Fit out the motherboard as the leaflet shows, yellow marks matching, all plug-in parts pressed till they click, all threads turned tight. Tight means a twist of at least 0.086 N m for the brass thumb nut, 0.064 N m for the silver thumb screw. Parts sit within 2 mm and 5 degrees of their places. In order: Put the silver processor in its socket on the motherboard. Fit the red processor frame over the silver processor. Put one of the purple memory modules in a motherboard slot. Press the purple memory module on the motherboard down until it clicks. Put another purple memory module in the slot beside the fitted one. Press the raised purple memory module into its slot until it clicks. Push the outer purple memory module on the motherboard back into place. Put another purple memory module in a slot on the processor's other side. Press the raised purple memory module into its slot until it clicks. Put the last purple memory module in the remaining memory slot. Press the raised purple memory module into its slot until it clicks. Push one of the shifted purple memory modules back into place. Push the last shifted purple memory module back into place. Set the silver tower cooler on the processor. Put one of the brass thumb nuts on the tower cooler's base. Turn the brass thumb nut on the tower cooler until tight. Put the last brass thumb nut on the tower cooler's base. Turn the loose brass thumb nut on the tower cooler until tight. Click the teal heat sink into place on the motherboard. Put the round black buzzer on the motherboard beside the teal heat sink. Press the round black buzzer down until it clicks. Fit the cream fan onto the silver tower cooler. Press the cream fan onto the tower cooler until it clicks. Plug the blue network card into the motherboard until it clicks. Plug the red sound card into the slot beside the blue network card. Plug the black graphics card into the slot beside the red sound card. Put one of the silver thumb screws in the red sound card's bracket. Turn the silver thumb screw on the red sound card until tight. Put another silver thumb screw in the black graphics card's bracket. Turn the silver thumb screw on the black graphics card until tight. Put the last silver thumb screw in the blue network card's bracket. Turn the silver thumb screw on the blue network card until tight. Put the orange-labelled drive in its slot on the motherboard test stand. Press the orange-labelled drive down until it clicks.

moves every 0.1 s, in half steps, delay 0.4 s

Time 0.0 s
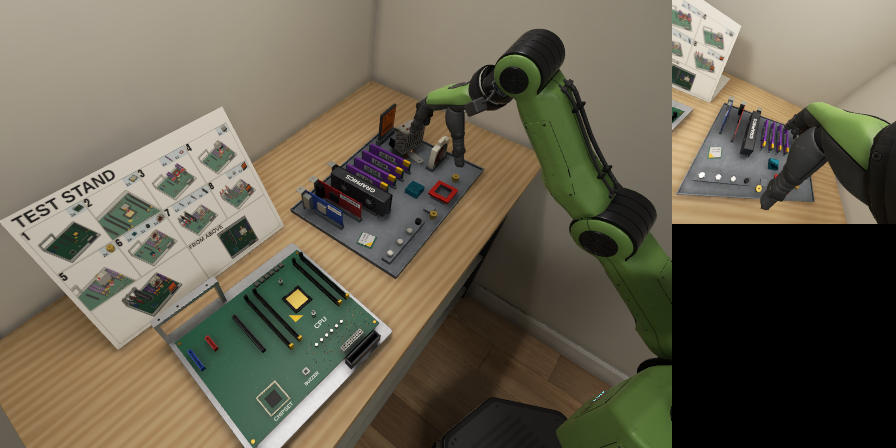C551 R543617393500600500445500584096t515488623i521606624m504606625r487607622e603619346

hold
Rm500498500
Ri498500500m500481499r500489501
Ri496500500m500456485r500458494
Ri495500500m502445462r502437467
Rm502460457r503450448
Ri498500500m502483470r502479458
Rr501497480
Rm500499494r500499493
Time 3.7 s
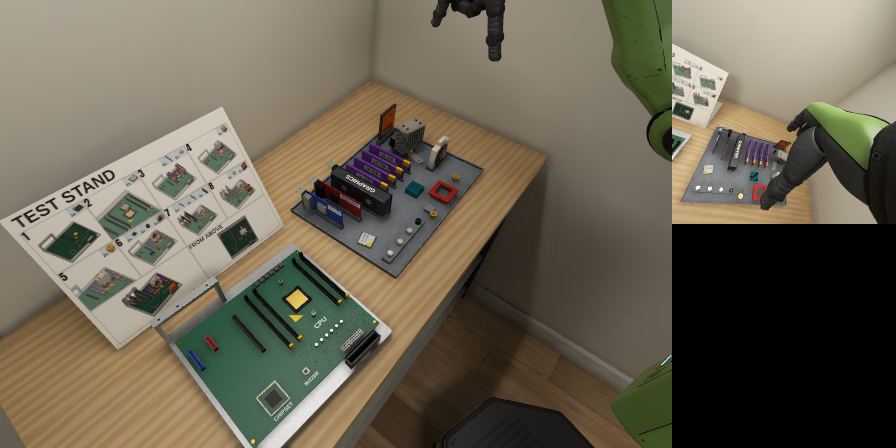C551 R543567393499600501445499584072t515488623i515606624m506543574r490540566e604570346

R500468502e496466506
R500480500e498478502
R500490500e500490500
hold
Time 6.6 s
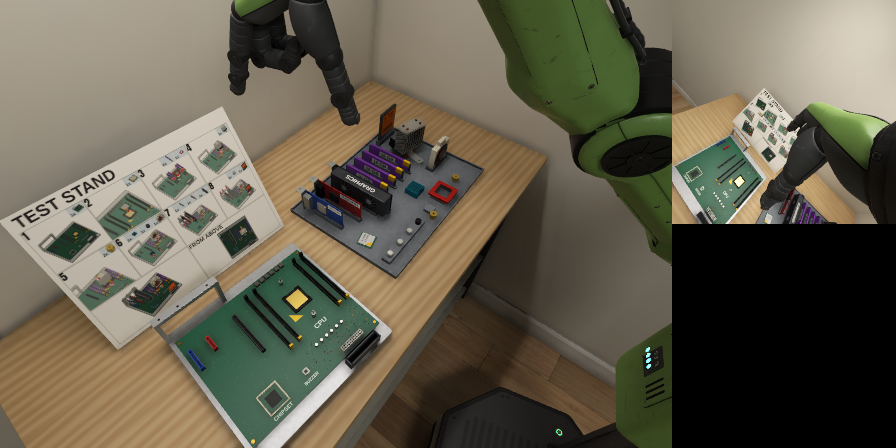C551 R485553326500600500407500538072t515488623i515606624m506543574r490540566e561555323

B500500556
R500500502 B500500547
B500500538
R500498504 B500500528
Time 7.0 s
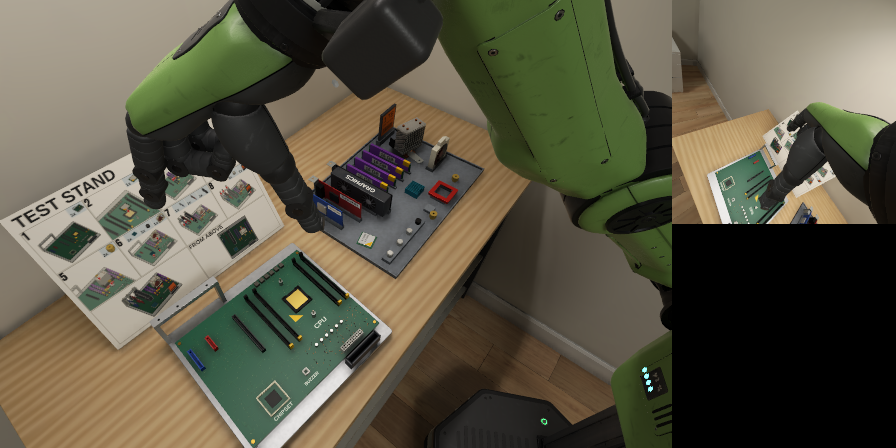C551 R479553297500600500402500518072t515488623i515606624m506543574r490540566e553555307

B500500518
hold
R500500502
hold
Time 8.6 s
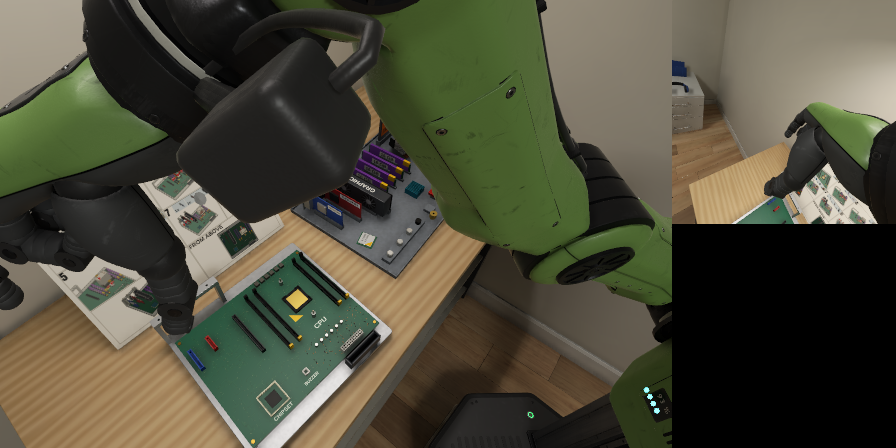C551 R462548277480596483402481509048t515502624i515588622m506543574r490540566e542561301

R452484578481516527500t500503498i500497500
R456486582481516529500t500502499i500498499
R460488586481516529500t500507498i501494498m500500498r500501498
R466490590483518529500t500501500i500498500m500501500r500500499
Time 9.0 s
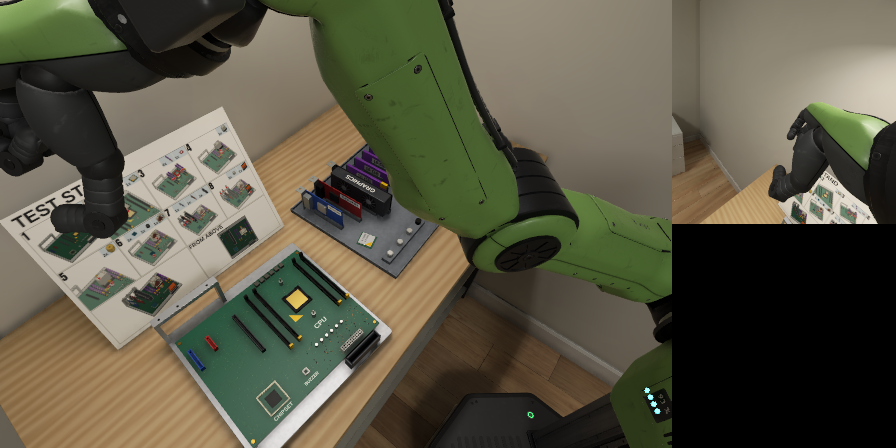C551 R450543290460587471409466524028t516517607i516576608m506543574r490540566e536568308

R471492593485518529500t501505500i501494499m500500498r500500498
R479494595487518529500t500498501i499503501m500500501r500500501
R483496599487518529500
R491498602488518531500
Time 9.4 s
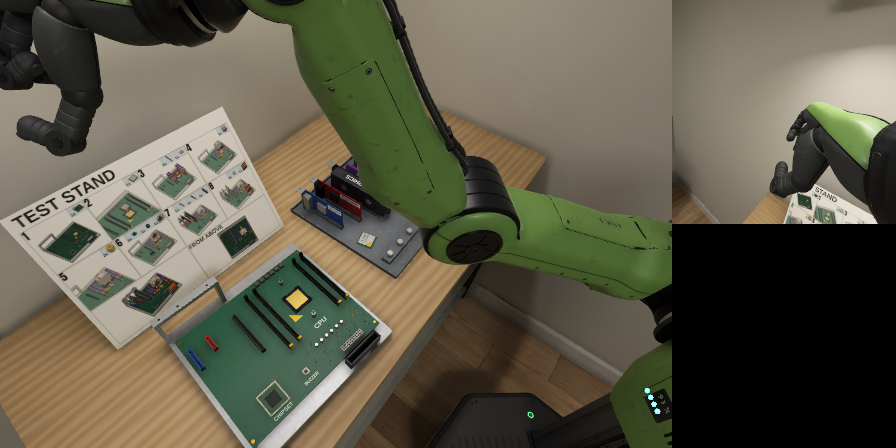C551 R440540307439572466422452540020t516522605i517571606m506543573r490541565e530578317

R499502602490518532500i500501500
R507504600492518532500
R513504601494518534500
R521506599498518534500
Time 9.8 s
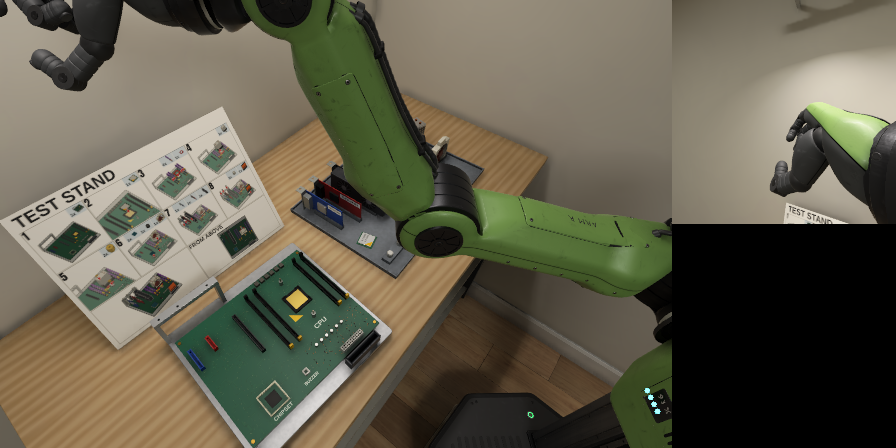C551 R435538325423555468437443553021t516522606i517572607m506543574r490540565e526589327

R529510596502516534500
R538512588504516534500
R546514582508514532500
R553516571512512533500
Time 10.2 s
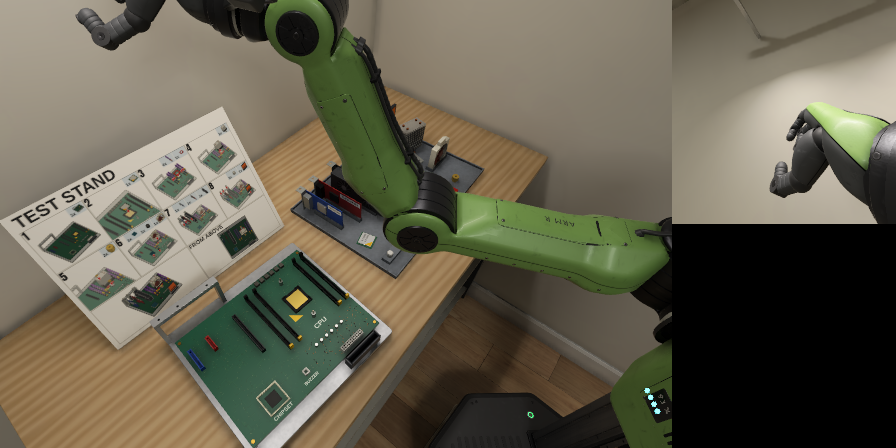C551 R436538350407531478463433564023t516521606i517573607m506544574r490541566e526603338

R559518561516510533500
R562522547521506531500
R562524533525504527500
R561528517529500523500
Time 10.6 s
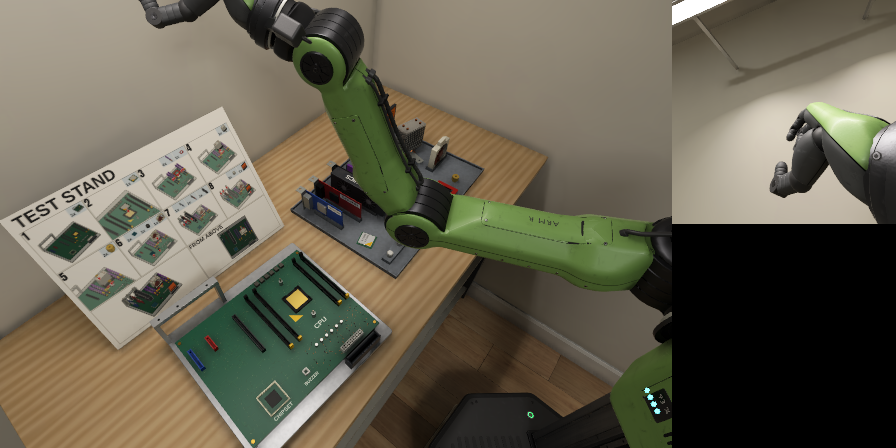C551 R445539368401508489487424564023t516521606i517573607m506544574r490541566e529618350

R560532505531498520500
R554536493533494516500
R551540482533490514500
R545548474534488508500
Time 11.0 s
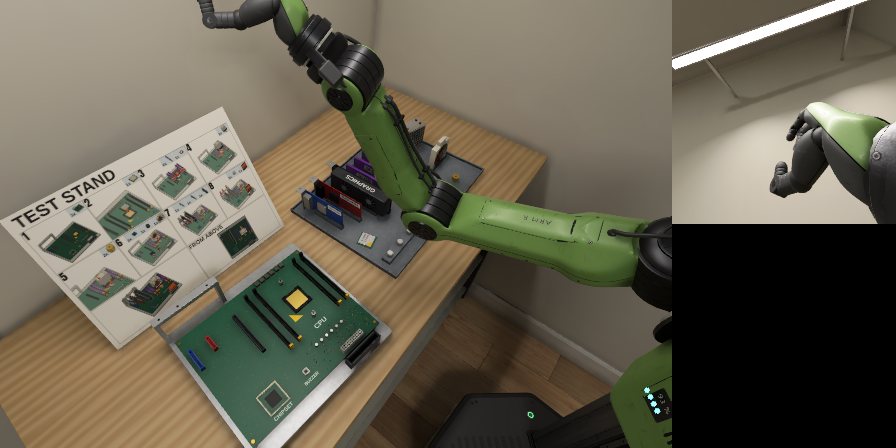C551 R458544377401488493507414550023t516521606i517573607m506544574r490541566e540633365

R542552470534486504500
R538556468534484500500
R534562468534482498500
R532566467532482494500
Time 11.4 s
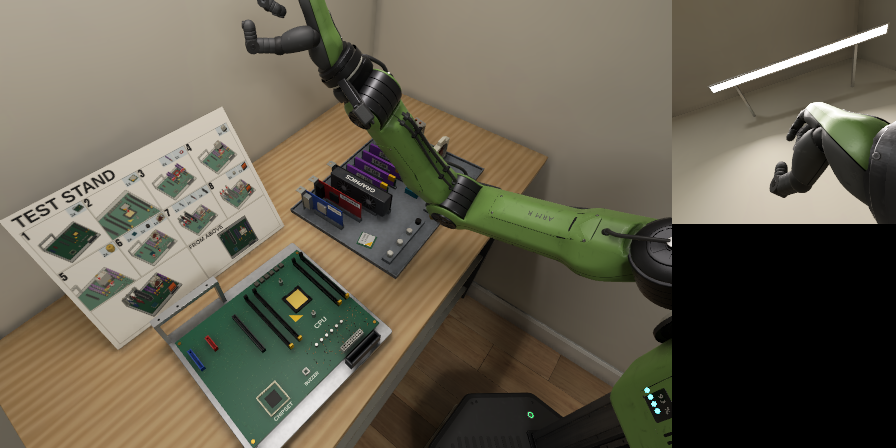C551 R469551375403479484516406529023t516521606i517573607m506544574r490541566e554641378

R530566467530482491500
R528568469531480489500
R525572473531480485500
R525572477529480483500
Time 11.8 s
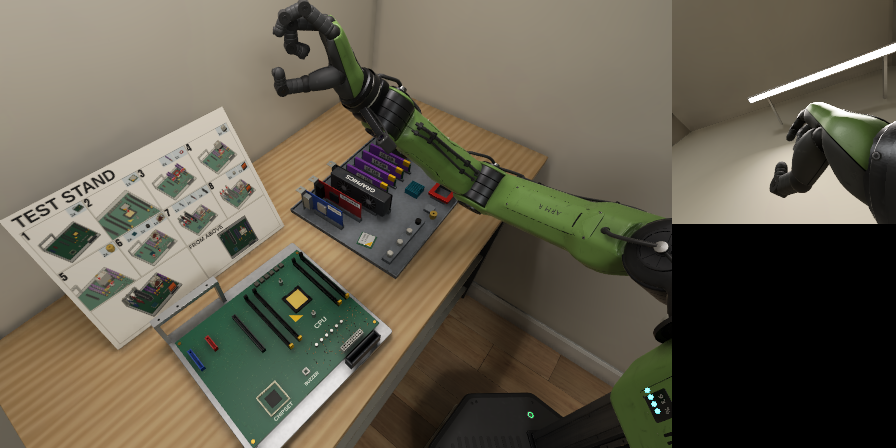C551 R477564367406485469513401506023t516521606i517573607m506544574r490541566e570643389

R527574479527480481500
R527574485525480479500
R527574489525480479500
R526572493525480477500
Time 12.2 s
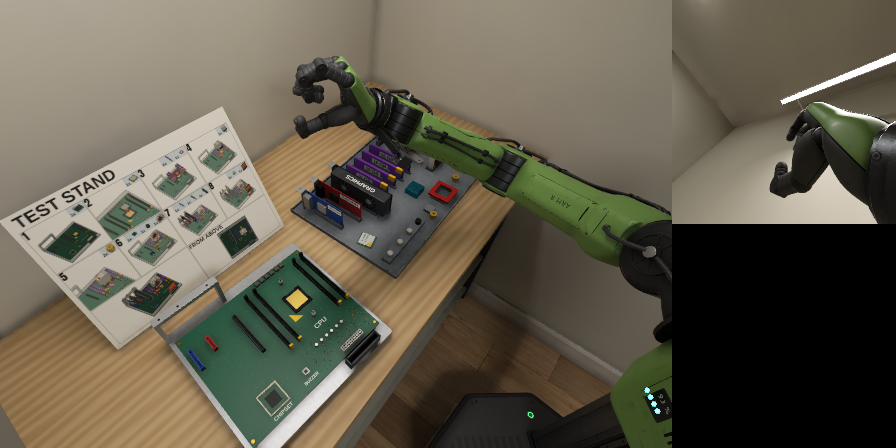C551 R483579360411502455505401485023t516521606i517573607m506544574r490541566e583639397

R526572497525480477500
R528570501523482475500
R528564505521484477500
R518540505513490485500
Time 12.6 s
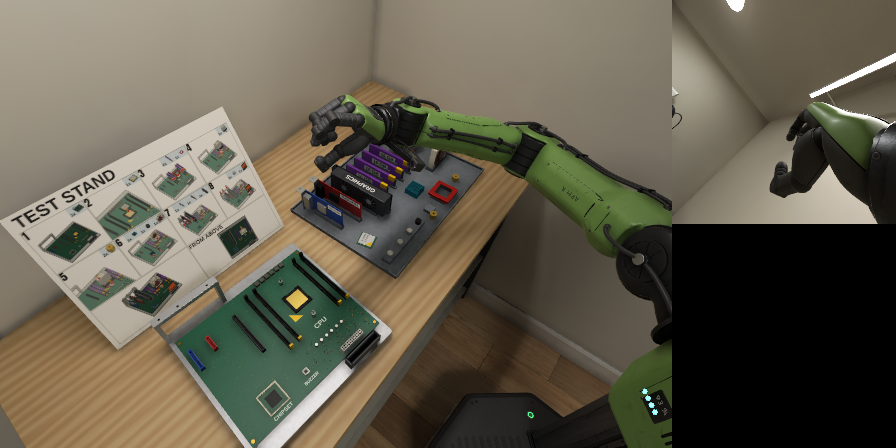C551 R489596357420524445495406467023t516521606i517573607m506544574r490541566e593631402

hold
R502502500502498498500
hold
R500500500
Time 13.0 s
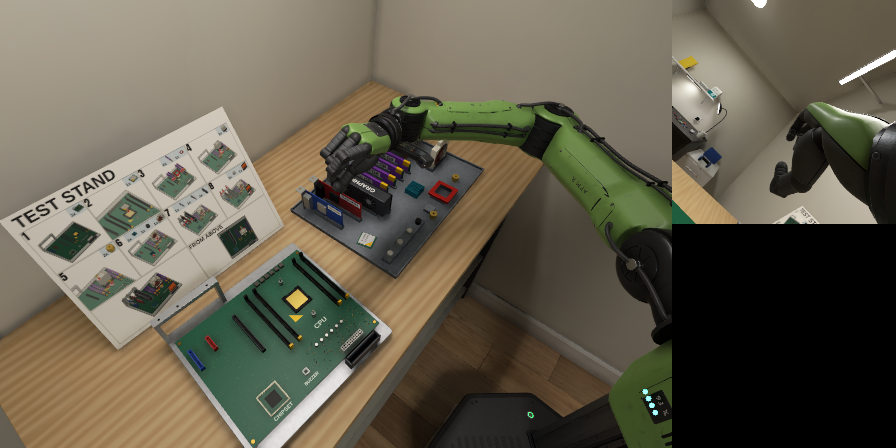C551 R495611357433545441485414452023t516521606i517573607m506544574r490541566e599621405

R502504500500500498500
R512524507509494488500
R523548513517488479500
R529558519521484473500
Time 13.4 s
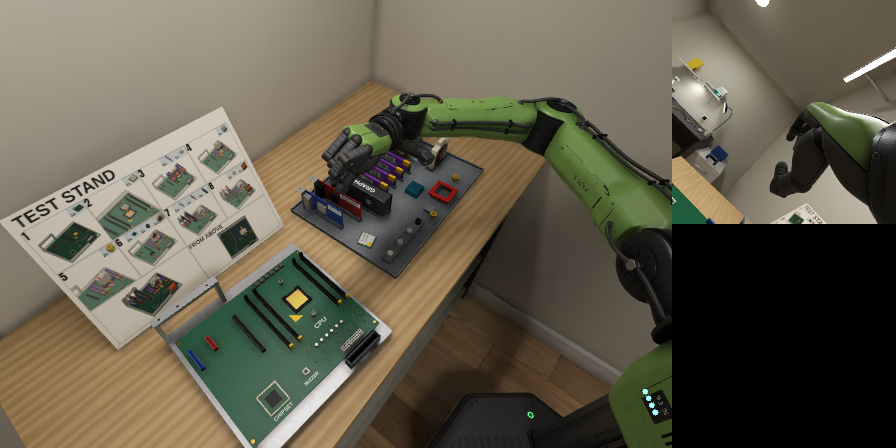C551 R495612358434546441484414451023t516521606i517573607m506544574r490541566e599618405

R529556523519484471500
R529550529519486471500e492440498
R529546531521486471500
R528540535523486471500
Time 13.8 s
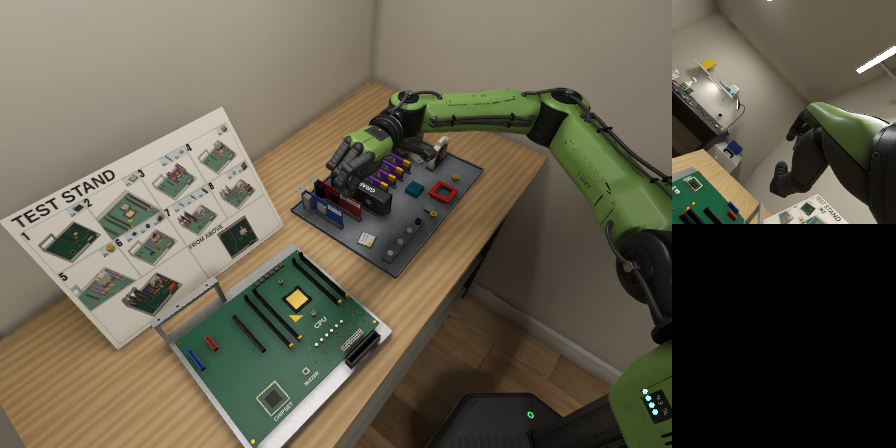C551 R499619360443557441479420443023t516521606i517573607m506544574r490541566e600613406

R528538537521486471500
R524528541521488471500
R522524545523488471500
R518516547523488471500
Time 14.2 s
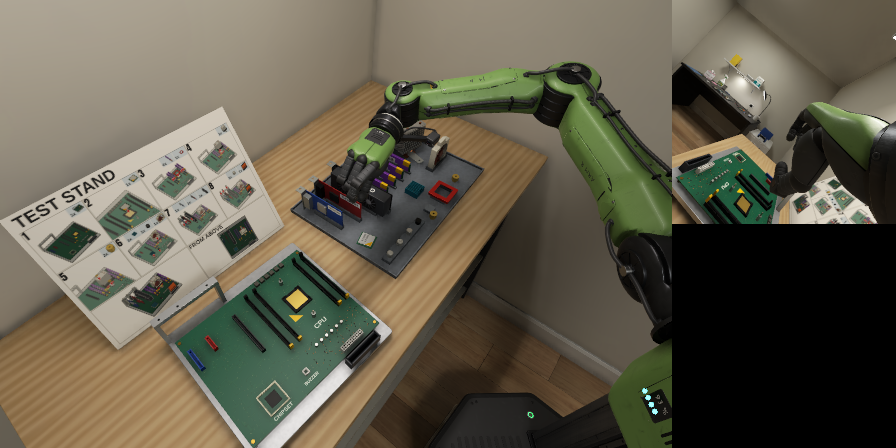C551 R505629365460573445471433432023t516521606i517573607m506544574r490541566e599601405

R514510547523490471500
R508504544525490473500
R504506542525488475500
R500532532523490479500
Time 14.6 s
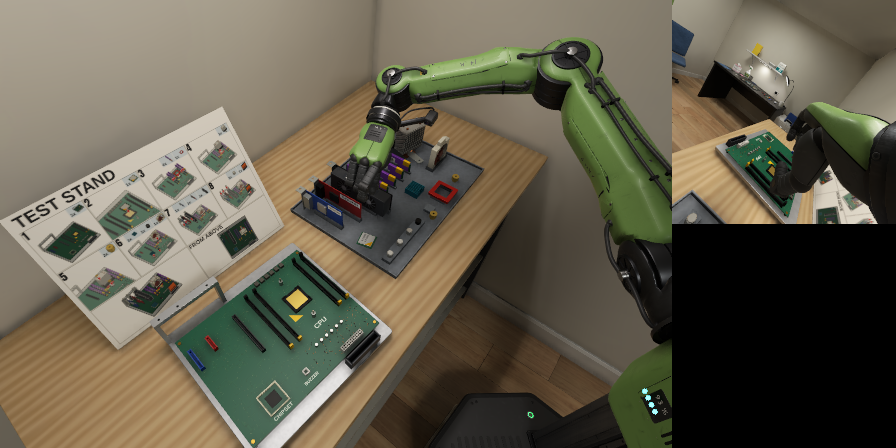C551 R512637376485589457466454418023t516521606i517573607m506544574r490541566e592589402

R497564522519496487500
R495590512512500495500
R500602504510504502500
R500606500512506507500
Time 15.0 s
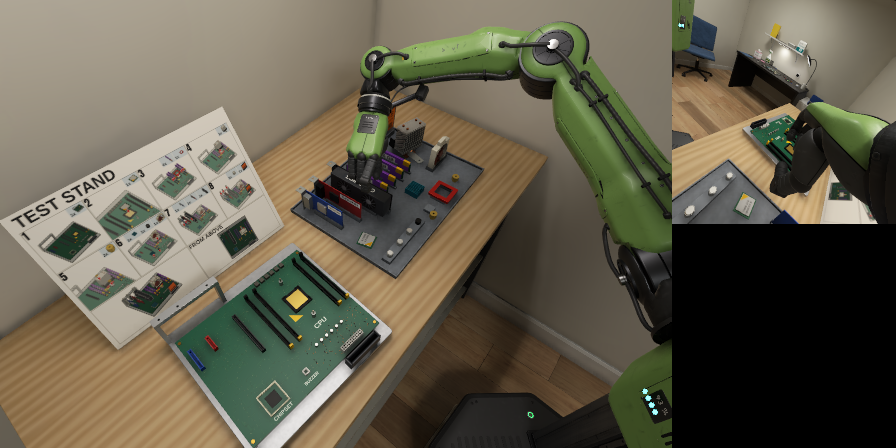C551 R514639386505596472466476409023t516521606i517573607m506544574r490541566e581580396

R500606498514506507500
R500606496518506509500
R500600498520508509500
R500562500
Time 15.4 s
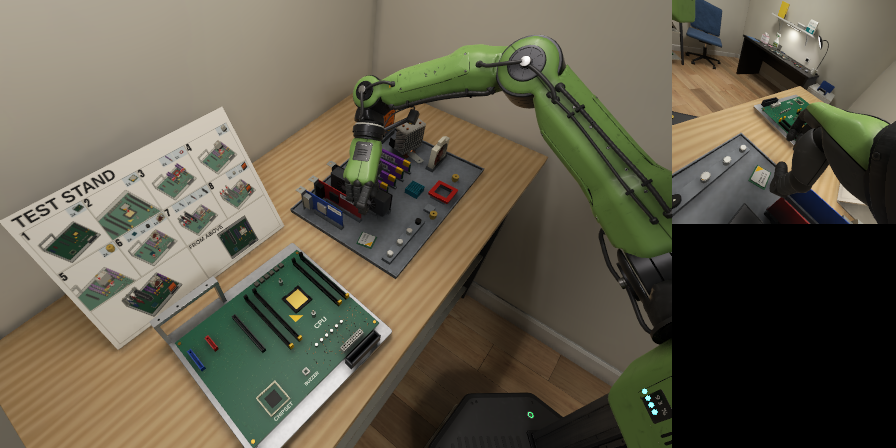C551 R514659388508598481464485408023t516521606i517573607m506544574r490541566e574584394

R500520500506502502500
R498500498
hold
R500500500
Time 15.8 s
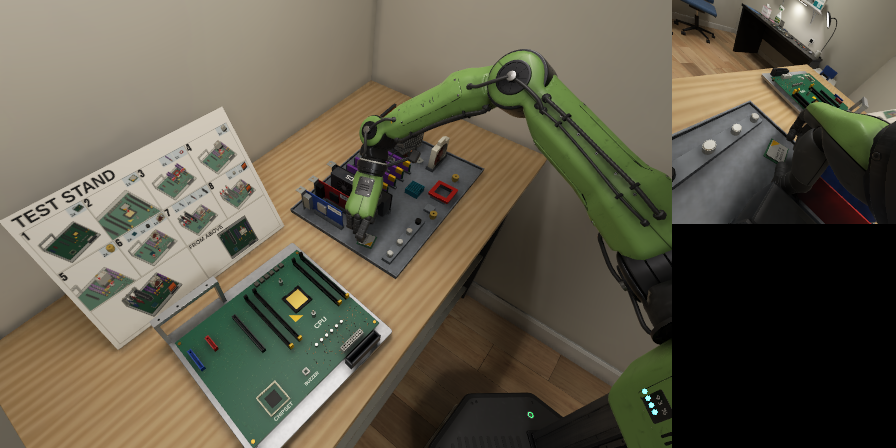C551 R514680388502600492460494408023t516521606i517573607m506544574r490541566e573590396

R498508500504502500500
R498518498506502498500
R500520498506502500500
R500520500506502502500
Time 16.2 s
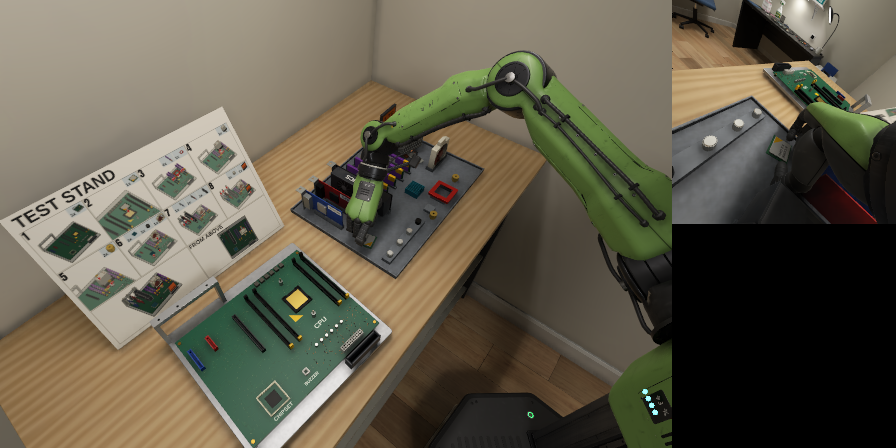C551 R514681388501600494460495408023t516521606i517573607m506544574r490541566e573591396

R502516502504502504500
R502516502i499501503
R502516502502500502500i499502504
R502516502i499502505
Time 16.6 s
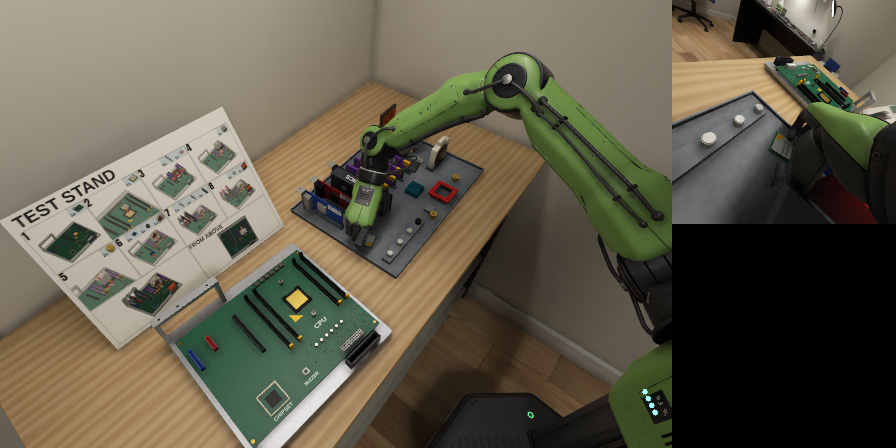C551 R514684388501600497459498409022t516521606i517573606m506544574r490541566e572591395

Ri499503506
hold
Ri498504507
R502518504i498505507
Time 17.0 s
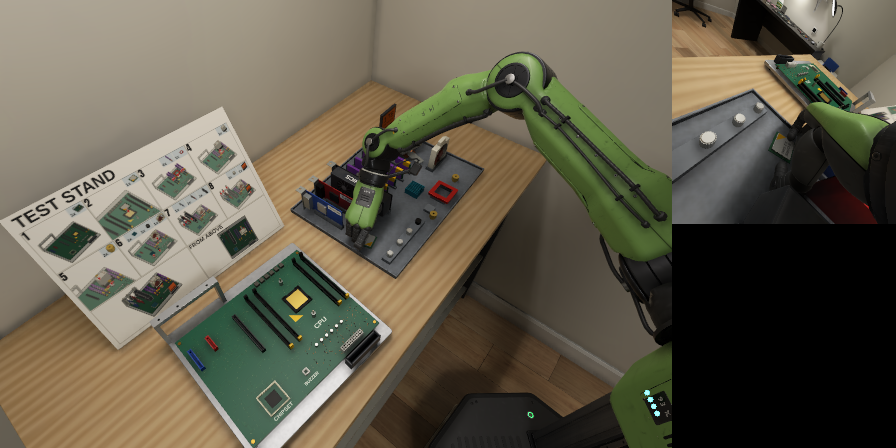C551 R514684388499600498459498409022t516521606i517572604m506544574r490541566e572591396

Ri498506507
R502524504i498506507
R502532504i498507508e496518500
R502536504i498508508e496520500
R504536506
Ri497510509
hold
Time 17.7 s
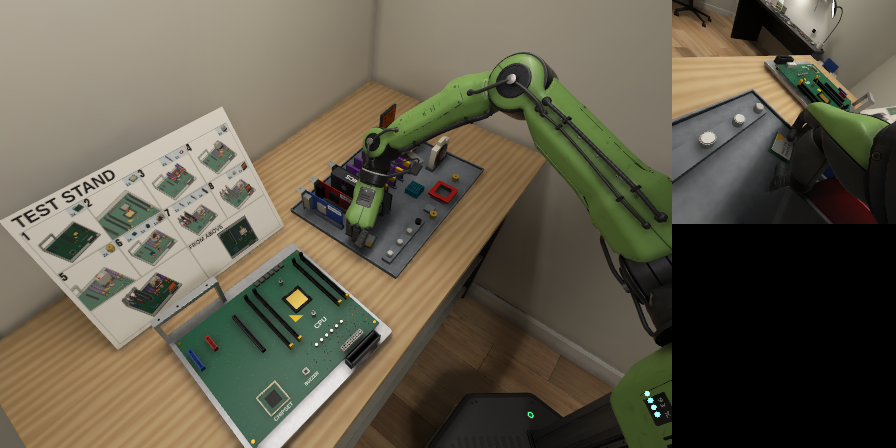C551 R514684388498600498459497409022t516521606i517571605m506544574r490541566e573591396

hold
Rt501505500i499500506
Ri500498504
Ri500497503
Rt501503501
hold
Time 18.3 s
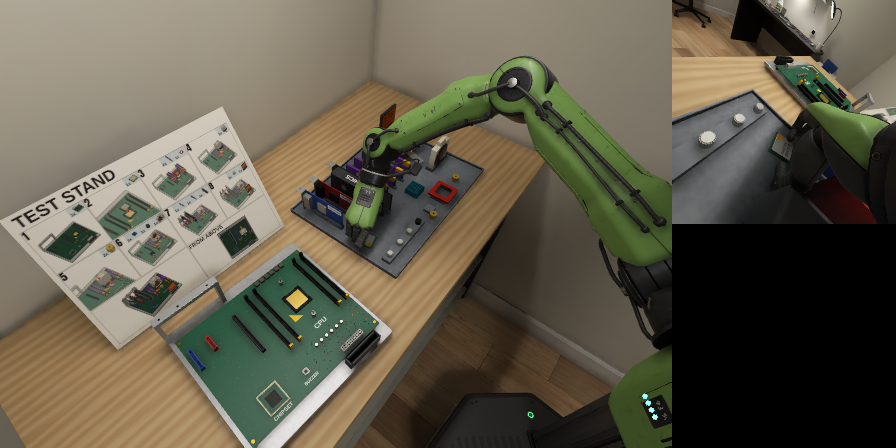C551 R513684388498600497459497409021t516521606i517571605m506544574r490541566e573593396

hold
Rt501503502i499503505
hold
hold
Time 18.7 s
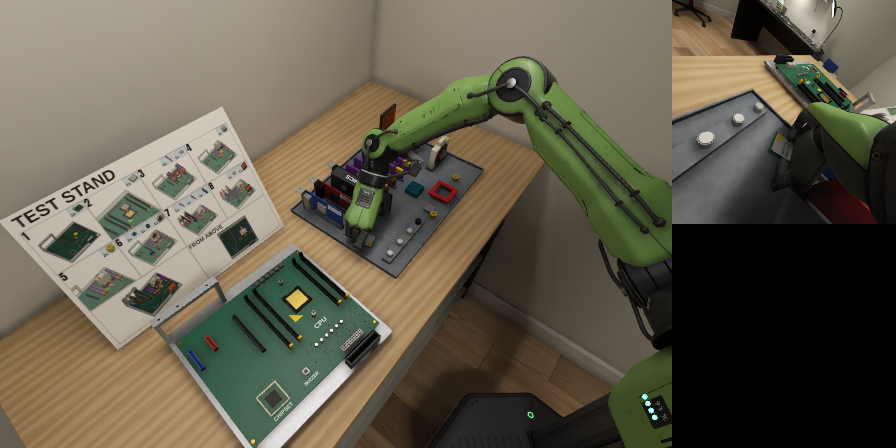C551 R513685387498600498459497409017t517525605i518570603m506544574r490541566e573593395

Rt501502502i499504505
hold
Rt500499502
Rt500499501i499501505m500500499r500500499
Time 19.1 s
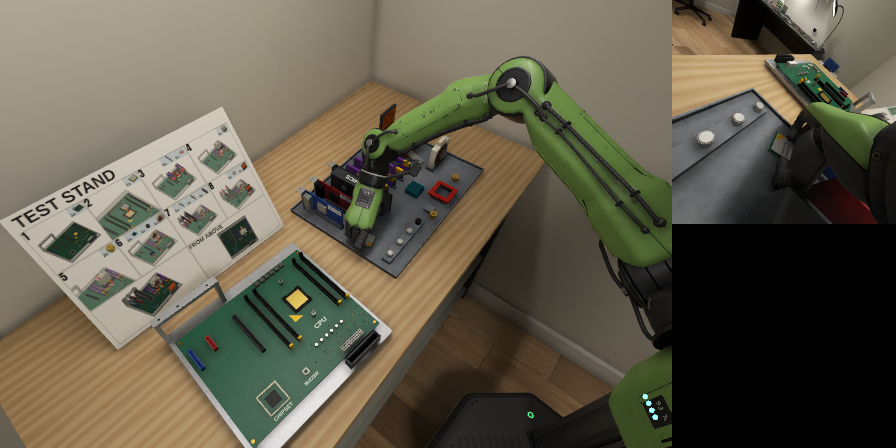C551 R513685388498600498459498409015t517527605i518571602m506544574r490541566e572593395

Rt500502501i499498505m500500497r500500497
R506530504
R506530506i499499505m500500497r500500497
Rm500500497r500500497
Rm500500497
Rm500500497r500500497
Rm500500497
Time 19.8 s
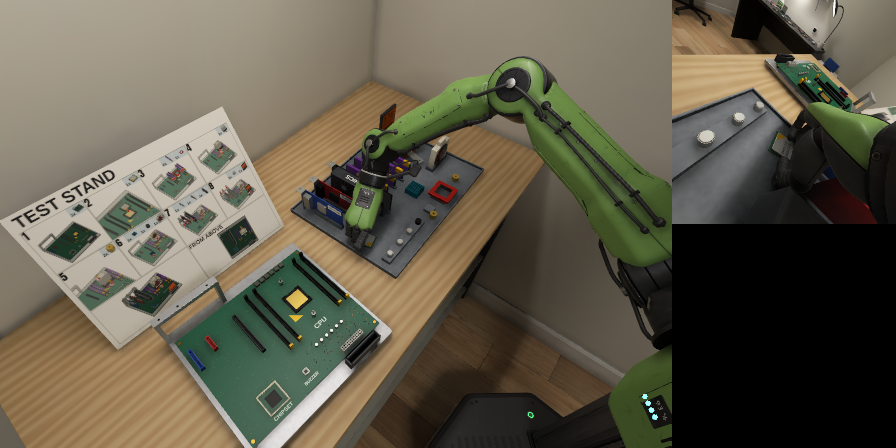C551 R513685388498600498459498409015t517527604i518570602m506544572r490541563e572593395

Rm500500497r500501497
hold
Rm500500497r500501498
hold
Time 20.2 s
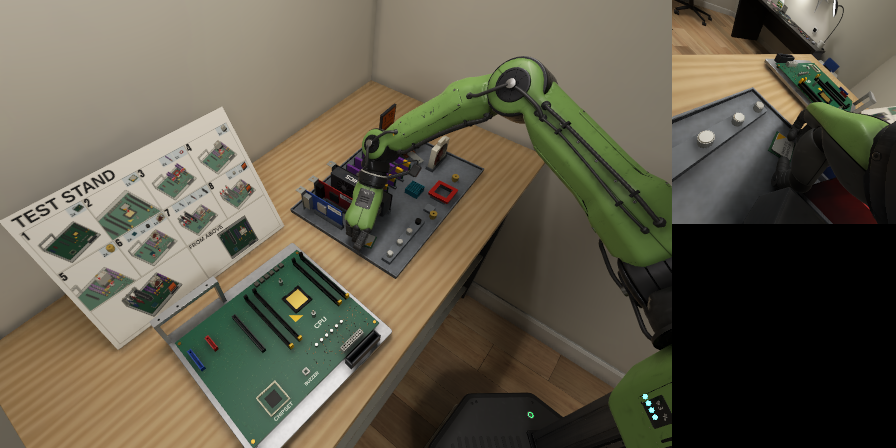C551 R513685388498600499459498409015t517527604i518570602m506544568r490541560e572593395

hold
Rm500501499r500501499
R508532508500502496500
hold
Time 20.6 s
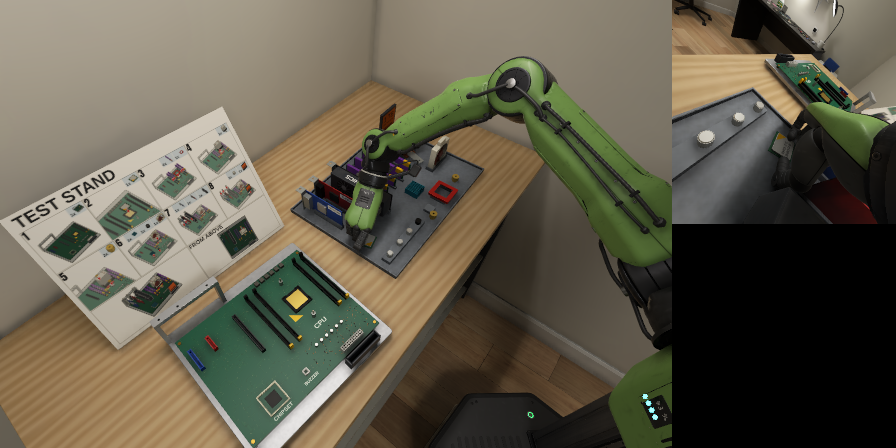C551 R513685388498600499459498409015t517527604i518570602m506544565r490542557e572593395

hold
hold
R508522508e500498502
R508504508e500482502
R506486506502500498500e500468502
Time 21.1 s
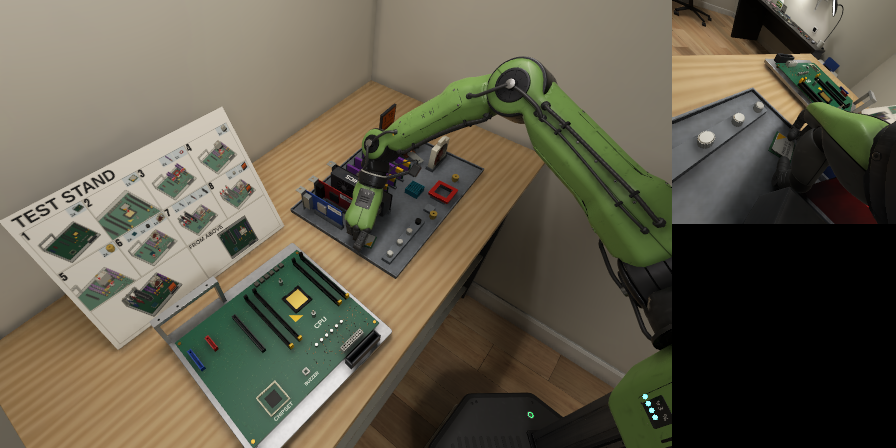C551 R513685388499600498459498409015t516527604i518571602m506545562r490543556e572593395

R506470504i500498503e498458500
R504462498t500502500i500497500e498456500
R500508498500500500500t501502500e500496500
Rt501503500i501498500e500530500
Ri500498500
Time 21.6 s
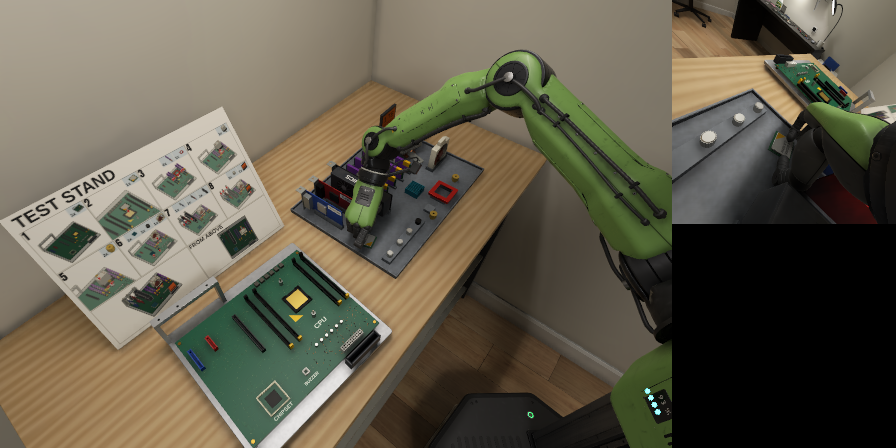C551 R514684389500600498459499409013t517529605i517570606m506545562r490543556e572589396

R494498502t500502499i500498500
Rt500502499i500498500
Ri500498500
Rt500502500i500498500
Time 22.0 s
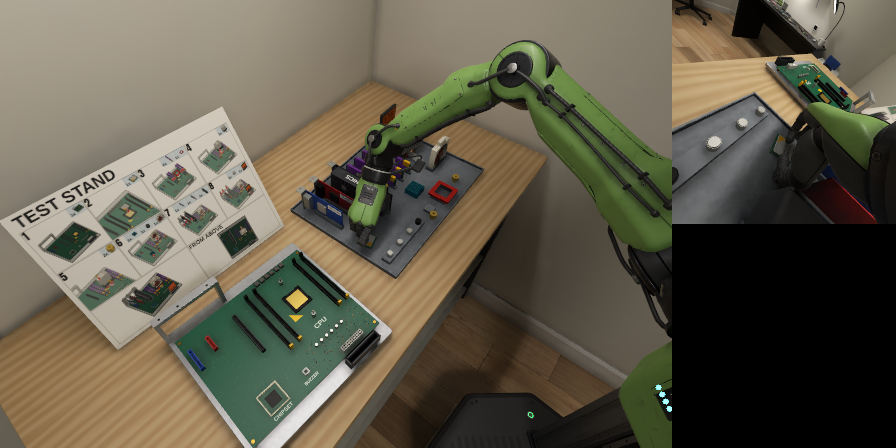C551 R515683388500600499459499409009t518532605i517567606m506545562r490543556e572588396

Rt500501502i500497502m500499512r500497510
Ri500497502
Rt500501501i501496501
Ri501495500
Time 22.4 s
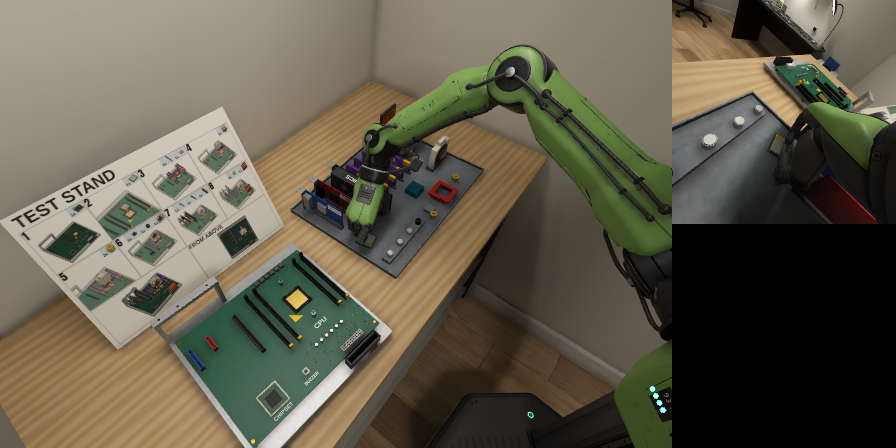C551 R514682389500600499459499409005t518534604i518565606m506545562r490543556e572588395

Rt500502500i501494500
Rt500500501i500495500
Rt500497500i500495499
Ri501495499
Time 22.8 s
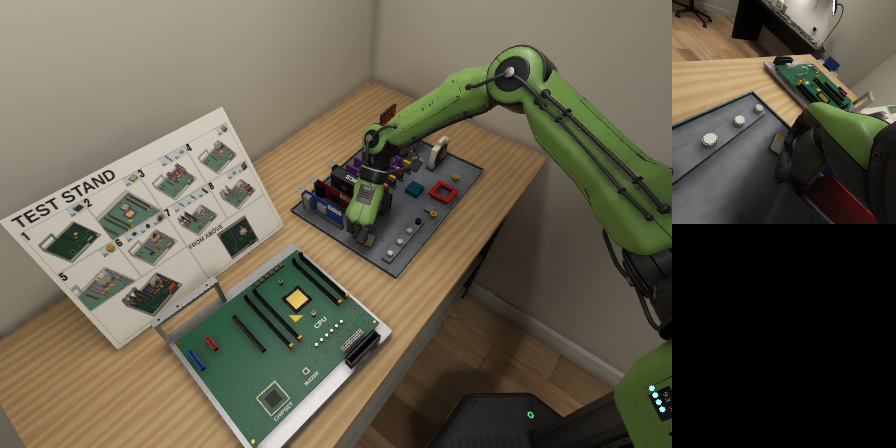C551 R514683389500600499459499409002t518535606i518562608m506543574r490540565e572588395

R500498500t500501499i500498499m500500499
R500494500498500498500t500504500i500497500m500500501
R500490498t500496500i498511500m500500501
R500490492498500498500t499486500i498519500
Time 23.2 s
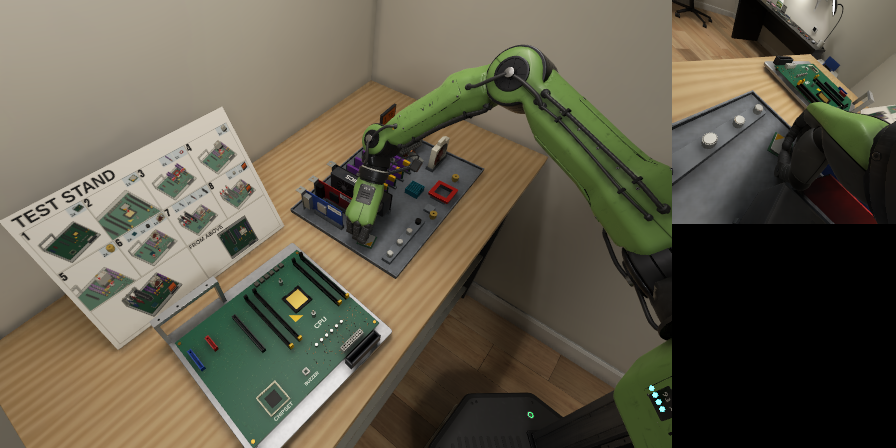C551 R514683389500600499459499409000t518536607i519555608m506544574r490540566e572588395

R499494486498500498500t499487499i498519500
R499496484t499490500m500500499
R501498486
R500500492
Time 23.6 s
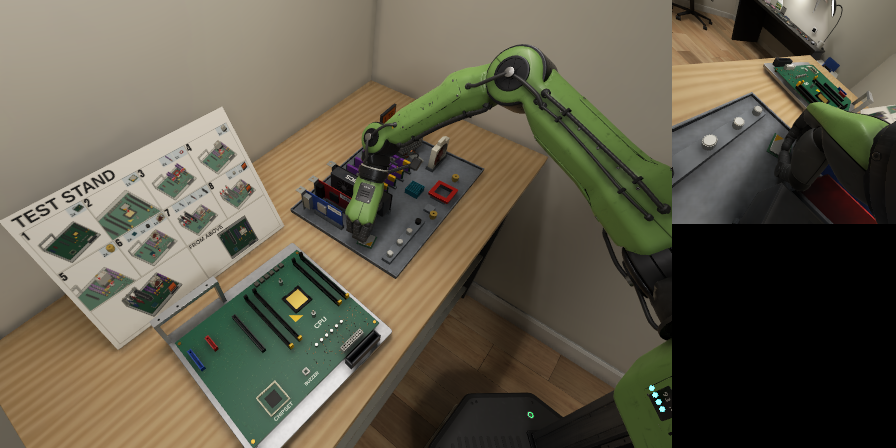C551 R514682389501600497459498409000t518536606i519554608m506543575r490540566e572588395

hold
R500502500498500500500
hold
hold
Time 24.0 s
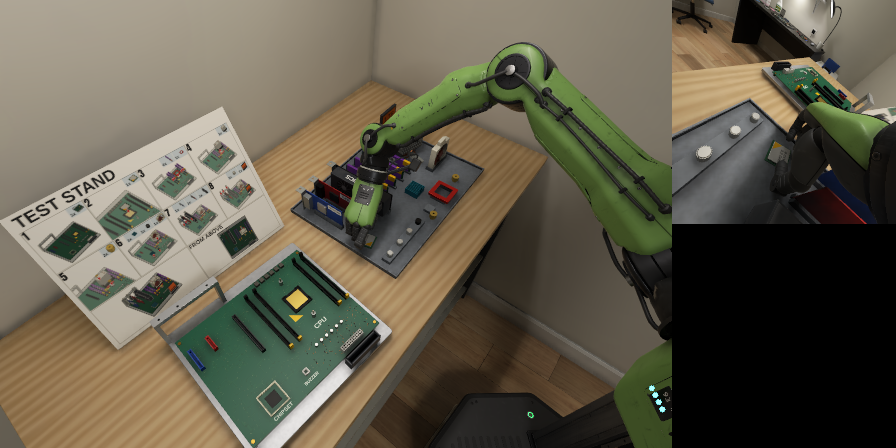C551 R514681386502600497459498409022t517521606i517573608m506544574r490540566e571587395

hold
hold
hold
R500510502504500502500
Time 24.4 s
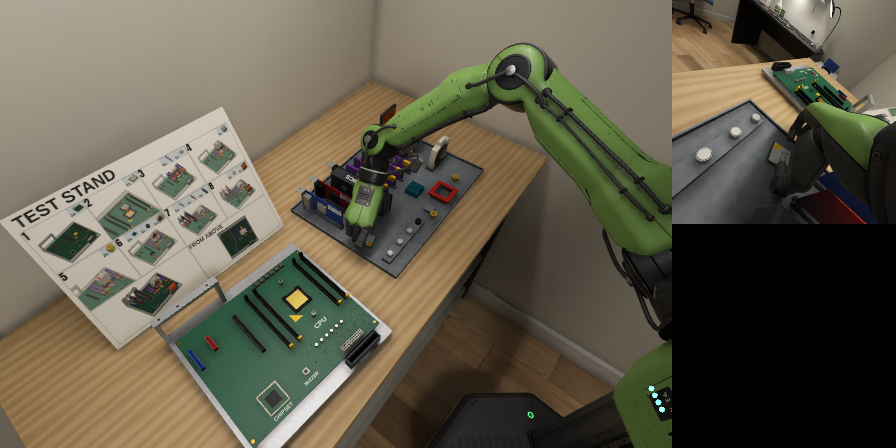C551 R514681385502600496459497409023t517521606i517573608m506544574r490540566e572587395

R500518504506500506500
R502516502
R502508500502500504500
R500504498502500502500
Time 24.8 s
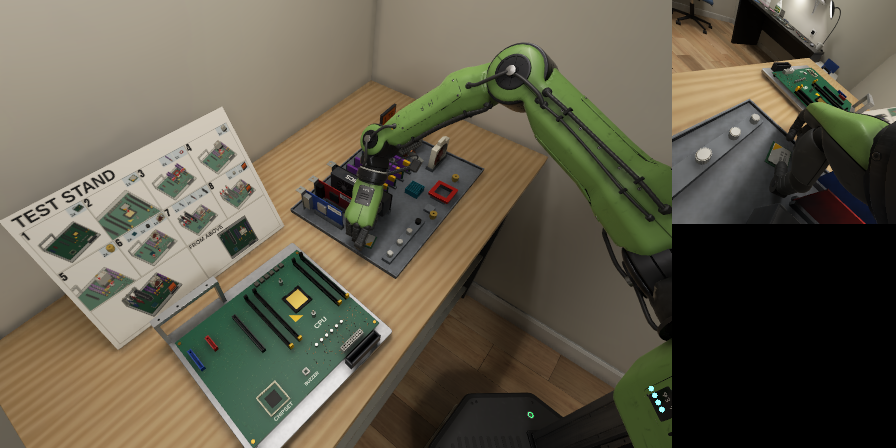C551 R514681386502600496459497409023t517521606i517573608m506544574r490540566e572587395

hold
hold
R500502500
hold
